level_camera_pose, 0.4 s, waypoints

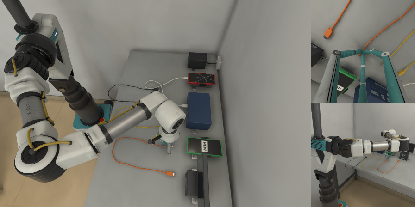R 31 758 247, -1 100 0, -3 0 100, 0, tips 0 -8 198, 2 2 199, -7 3 197. Base. Camera 781, -3 84 53, 100 3 0
R508690312499600500497500600000t500500500i500500500m500500500 B500500500

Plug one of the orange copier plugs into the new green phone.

R507692312499600500497500600000t500504499i494495497m502500500
